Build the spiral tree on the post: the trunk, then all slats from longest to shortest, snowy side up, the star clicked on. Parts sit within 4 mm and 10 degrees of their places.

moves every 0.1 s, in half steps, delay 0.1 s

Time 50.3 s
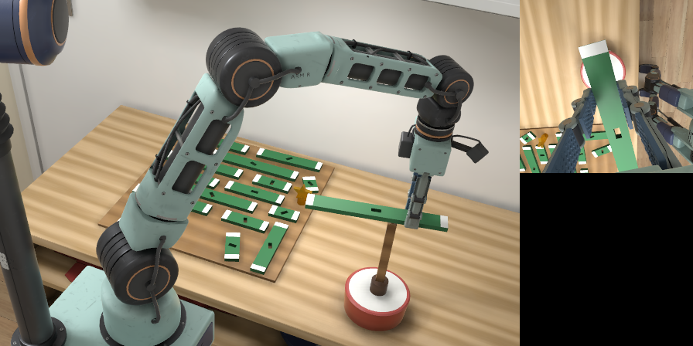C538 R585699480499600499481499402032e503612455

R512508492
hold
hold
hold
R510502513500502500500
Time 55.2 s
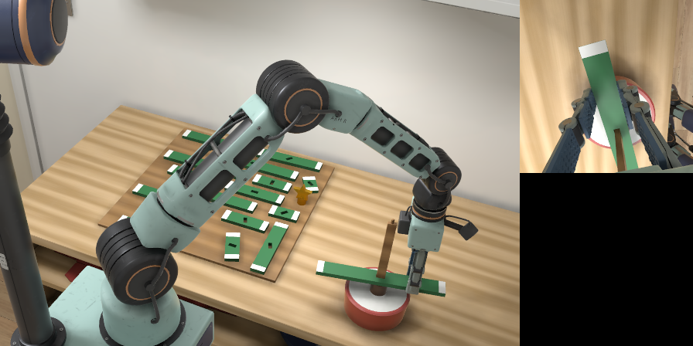C538 R592747485503600499480499402032e519628465

R500504500498500499510
hold
hold
hold
R501498498
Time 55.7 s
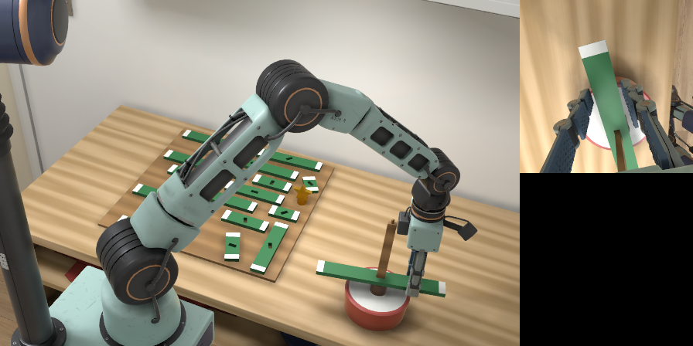C538 R592747485504600498480499402043e519628466

R511484496
R521470497
R521460509
R511458525502502501500
R489462551
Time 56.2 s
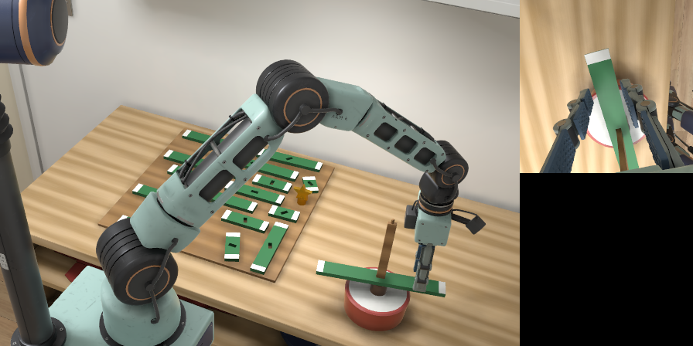C538 R596740486504600498480499402043e519627465

R470466574502502504500
R457474589502504504500
R450482591502504504500
R442490592503504505500
R440494591503504505500
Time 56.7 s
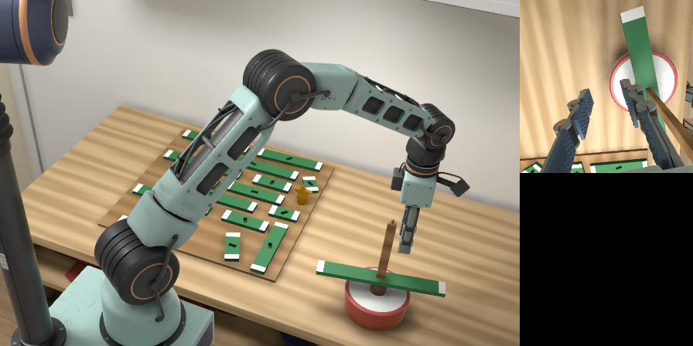C538 R586733507501600500477500403043e512626473

R442498589503504505500
R440500591503504505500e486506527
R439504590503504505500
R437504588503504505500
R439506587503504505500
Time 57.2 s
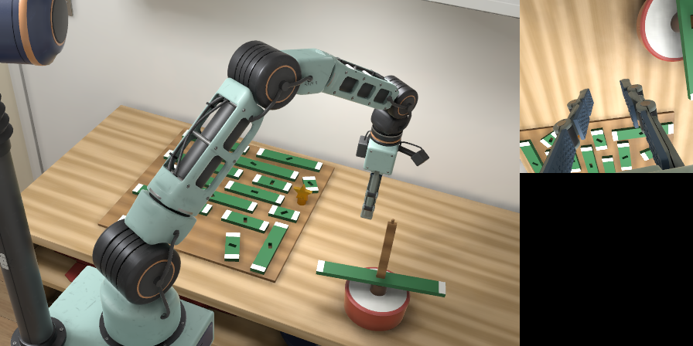C538 R569733532496600502473501404043e507628482

R437508588503504505500
R439510587503504505500
R436510587505504507500
R436514587505504507500
R437514586503504505500
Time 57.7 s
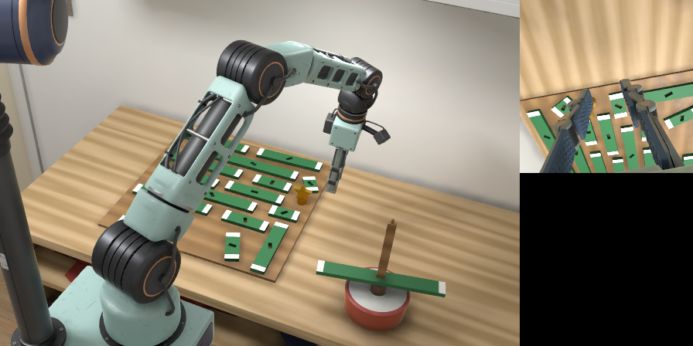C538 R550736559490599506468503405043e503634493

R436516587503504505500
R436518587505504504500
R437522586505504504500
R438524584503504505500
R437528583503504505500
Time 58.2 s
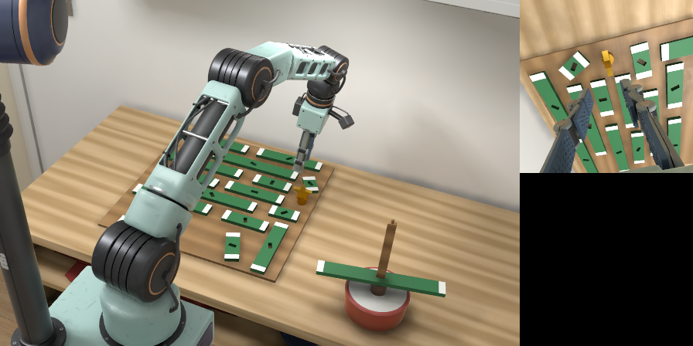C538 R534740580487599508465503406043e498645505

R436532584505504504500
R439536580505504504500
R444542578505502504500
R454546566503502503500
R462548552
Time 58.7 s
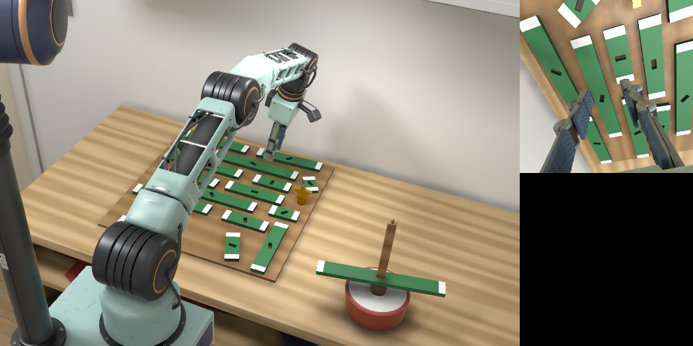C538 R518750602484598511462504408043e493667516

R476542532
R490534515
R498516506
hold
hold
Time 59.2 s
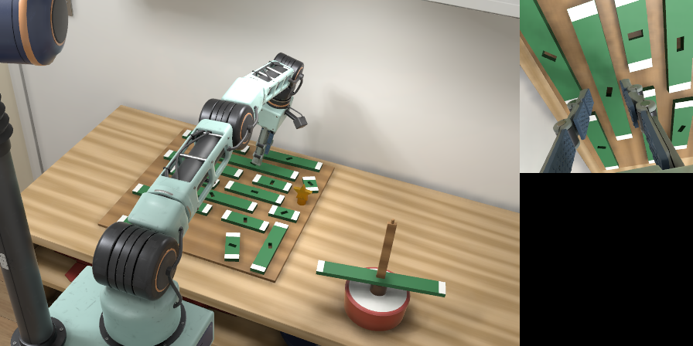C538 R513759608483598512462505408043e492677519

hold
R503512500
R501522498
R500528500
R499526502
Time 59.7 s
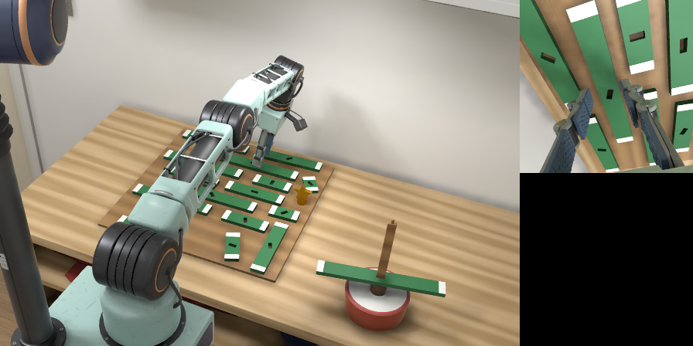C538 R513762608483598512462505408043e492679519

R500524500
R500516500
R500508500
hold
hold
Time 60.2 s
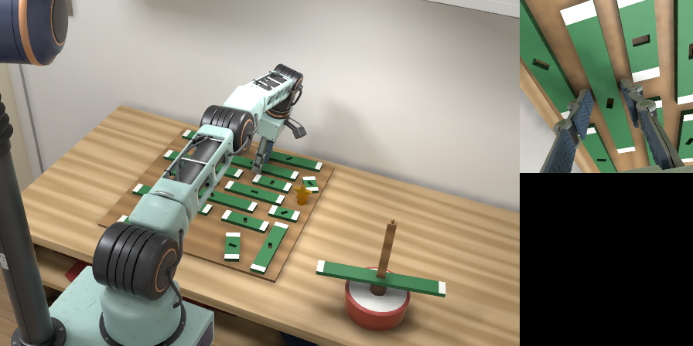C538 R513766608483598512462505408043e492681519

R500500500500500500480
hold
hold
hold
hold
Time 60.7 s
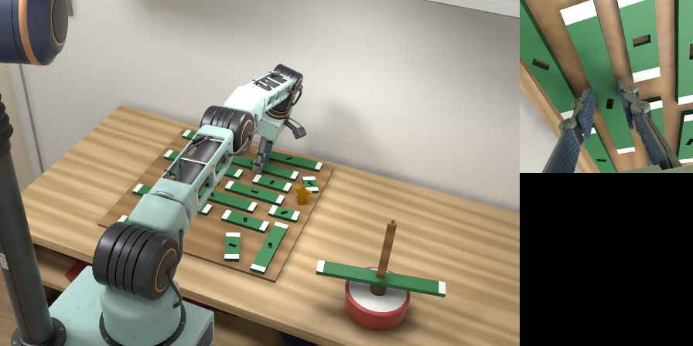C538 R513766608483598512462505408033e492681519

hold
hold
hold
R503480497
R508458491500498500500
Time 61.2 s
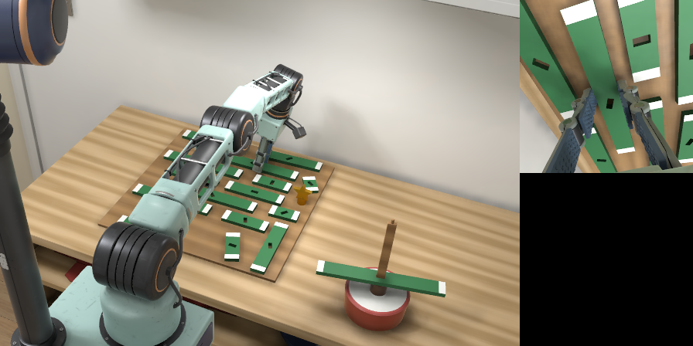C538 R513765608483598512462505408032e492680519

R519438471500494500500
R532430449500492500500
R539428434500488500500
R544434428499486502500
R548440423499486502500
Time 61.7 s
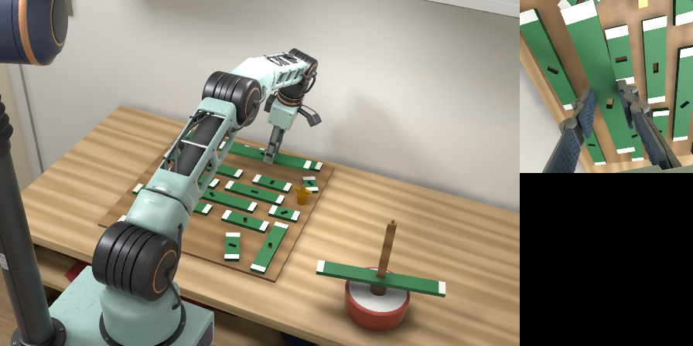C538 R523745592482598511471506404032e496654510

R549446421497486500500
R549446419497486500500
R552448418497486500500
R553450417500486500500
R553452417500486500500
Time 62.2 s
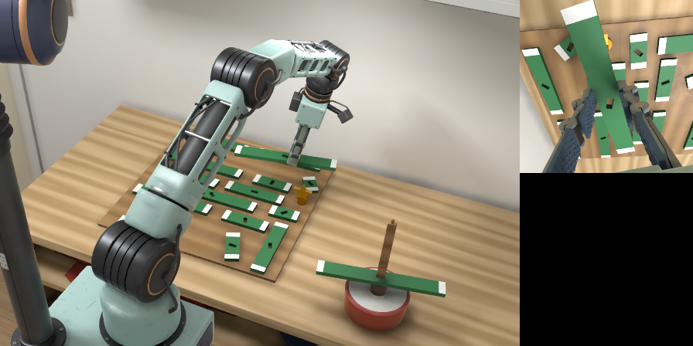C538 R536732572481598509483505402032e501637496

R550454417497486500500
R552456418497486500500
R553456417498486499500
R553456417500486500500
R553458417499486502500
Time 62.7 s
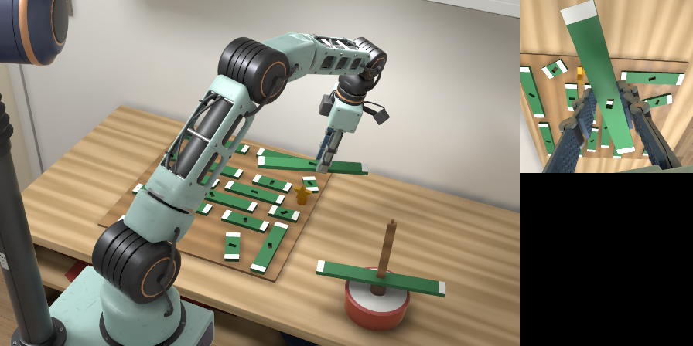C538 R552719546480598506497505400032e505627483

R553460417497486500500
R554460415498486499500
R553462414500486500500
R554462412499486502500
R554464415497486500500
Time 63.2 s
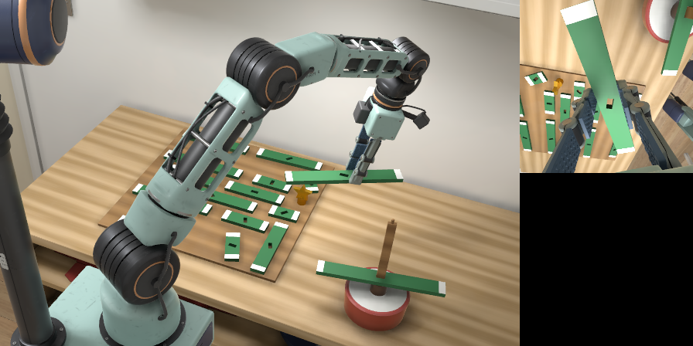C538 R567708523479598503511505401032e510623472

R554466415498486499500
R554468415500488500500
R548472423500494500500
R542480433
R529488452
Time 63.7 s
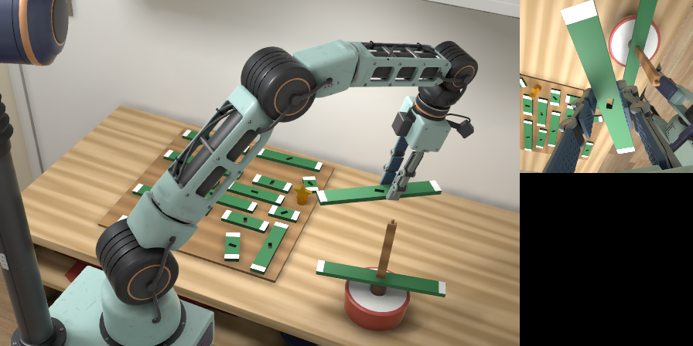C538 R580700502479598501517505402032e515623464

R521494468
R511498483
hold
hold
hold
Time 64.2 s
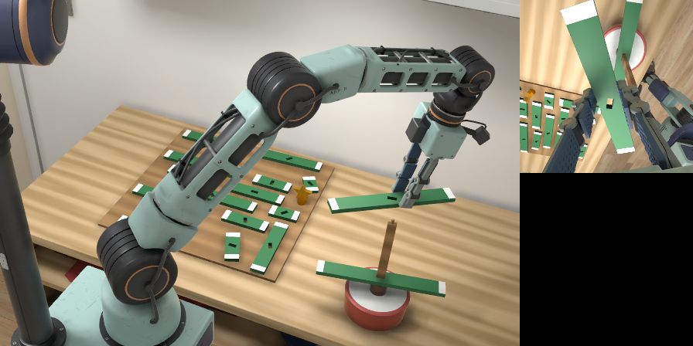C538 R582700499479598501517504402032e516623463

R500500482
R501502462
R500504453
R500508459
R499512476
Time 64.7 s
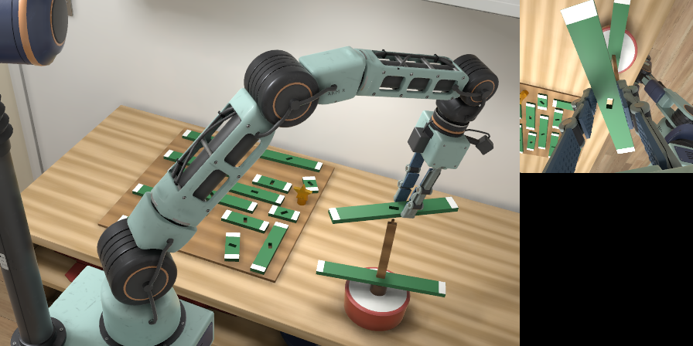C538 R582701490479598501517505402032e514621459

R500514490
R501516498
R500516500
R499516502
R499514502
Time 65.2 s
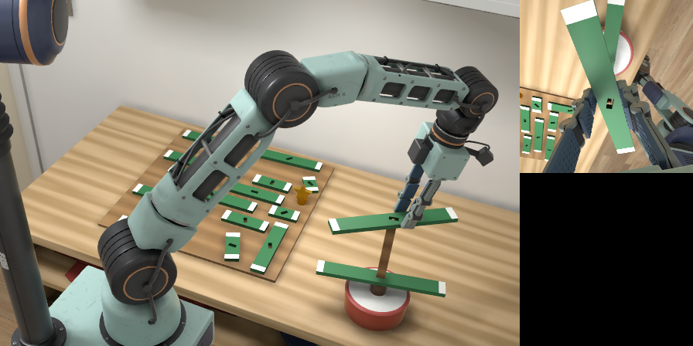C538 R582706489479598501517504402032e515621459

R500508500
hold
hold
hold
R500516500
R500534500
